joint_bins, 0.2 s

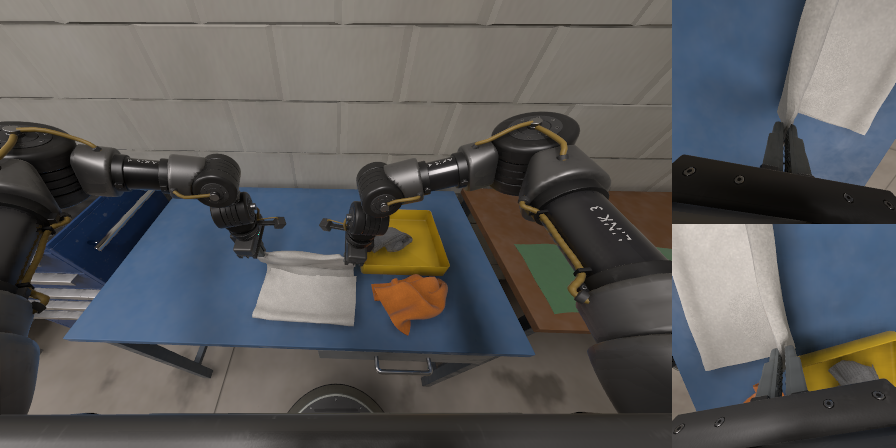R joints 95 10 -110 106 -61 -12 -85, 494 -35 970, 18 17 -97, 98 -4 18, 6. L joints 96 31 -112 111 -68 -11 76, 513 221 971, 17 0 -99, -99 3 -17, 4. Torso joints 824. Base. Head 0 48. Camera 128 -1 1518, 67 0 -74, 0 -100 0

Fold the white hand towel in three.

125 120 118 158 124 92 161 15 123 130 118 163 129 90 157 0 128 128 128 128 128 128
